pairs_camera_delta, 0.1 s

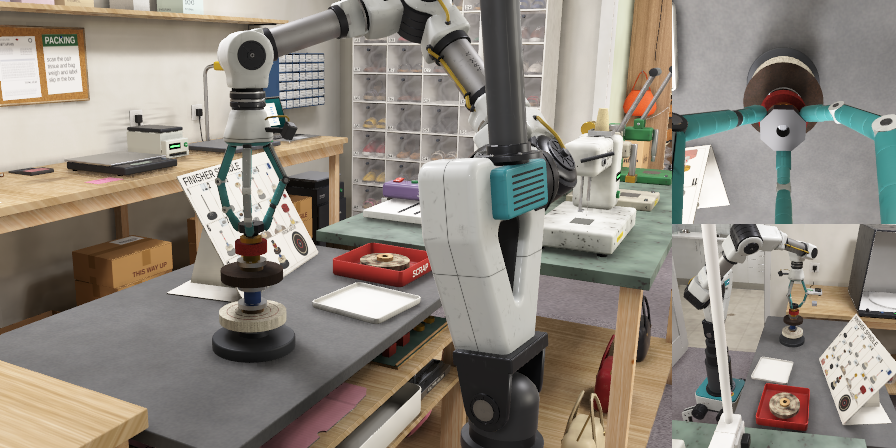R -148 4 1262, 0 97 23, -85 12 -51, 38, tips 0 -26 199, 21 12 199, -23 13 199. Base. Camera 519, 0 -97 -23

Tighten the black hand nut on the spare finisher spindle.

position x=-1 y=+0 z=+0 rotation rx=+0.3 ry=-1.0 rz=+0.0 grip=+2 thumb thumb_x=+0 thumb_y=-1 thumb_z=+0 index index_x=+1 index_y=+1 index_z=+0 middle middle_x=-1 middle_y=+1 middle_z=+0 | base forward=+0 left=+0 turn_left=+0.0
